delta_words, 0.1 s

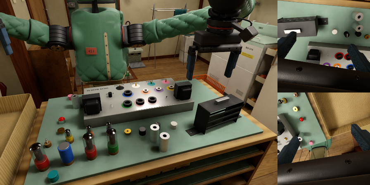R -439 151 481, 0 100 1, -99 0 -14, 110. L 208 211 459, 1 100 1, -99 1 -14, 110. Base. Camera 470, 0 51 86, 100 0 0

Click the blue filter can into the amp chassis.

R right 3 up 3 away 5 tipaway 0 L right 3 up 2 away 5 tipaway 0 B470522518
